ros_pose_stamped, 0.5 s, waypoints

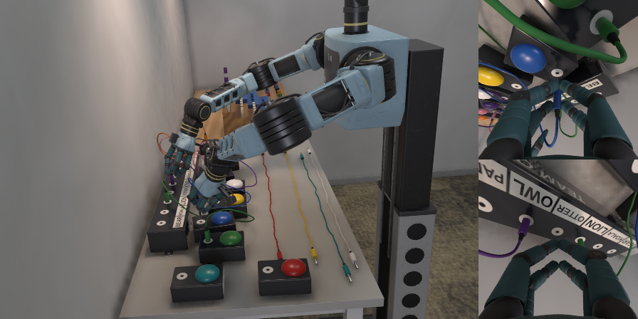R 615 -113 139, 44 27 -85, -51 86 1, 0, tips 19 -6 130, 19 7 131, -19 8 130, -19 -7 129. L 507 79 114, 37 -37 -85, 70 71 0, 0, tips 19 7 130, 19 -6 130, -19 -14 131, -19 11 131. Base. Camera 355 1197 705, 3 -92 -38, -100 0 -8
right_pose: {position: {x: 0.6152, y: -0.1135, z: 0.1394}, orientation: {x: -0.251, y: 0.929, z: 0.077, w: 0.260}}
right_gripper: {position: 0.0000}
right_thumb: {thumb_x: 0.0186, thumb_y: -0.0059, thumb_z: 0.1304}
right_index: {index_x: 0.0186, index_y: 0.0072, index_z: 0.1305}
right_middle: {middle_x: -0.0186, middle_y: 0.0082, middle_z: 0.1298}
right_ring: {ring_x: -0.0186, ring_y: -0.0070, ring_z: 0.1293}
left_pose: {position: {x: 0.5065, y: 0.0788, z: 0.1137}, orientation: {x: 0.366, y: 0.889, z: -0.106, w: 0.253}}
left_gripper: {position: 0.0000}
left_thumb: {thumb_x: 0.0186, thumb_y: 0.0073, thumb_z: 0.1303}
left_index: {index_x: 0.0186, index_y: -0.0058, index_z: 0.1301}
left_middle: {middle_x: -0.0186, middle_y: -0.0143, middle_z: 0.1310}
left_ring: {ring_x: -0.0186, ring_y: 0.0115, ring_z: 0.1309}
base: {forward: 0.0000, left: 0.0000, turn_left: 0.000}

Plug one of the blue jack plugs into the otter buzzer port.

right_pose: {position: {x: 0.6144, y: -0.1144, z: 0.1393}, orientation: {x: -0.251, y: 0.929, z: 0.077, w: 0.260}}
right_thumb: {thumb_x: 0.0186, thumb_y: -0.0034, thumb_z: 0.1296}
right_index: {index_x: 0.0186, index_y: 0.0041, index_z: 0.1287}
right_middle: {middle_x: -0.0186, middle_y: 0.0073, middle_z: 0.1294}
right_ring: {ring_x: -0.0186, ring_y: -0.0054, ring_z: 0.1291}
left_pose: {position: {x: 0.5055, y: 0.0778, z: 0.1141}, orientation: {x: 0.366, y: 0.889, z: -0.106, w: 0.253}}
left_thumb: {thumb_x: 0.0186, thumb_y: 0.0054, thumb_z: 0.1295}
left_index: {index_x: 0.0186, index_y: -0.0024, index_z: 0.1285}
left_middle: {middle_x: -0.0186, middle_y: -0.0085, middle_z: 0.1289}
left_ring: {ring_x: -0.0186, ring_y: 0.0060, ring_z: 0.1288}
base: {forward: 0.0000, left: -0.0002, turn_left: 0.000}
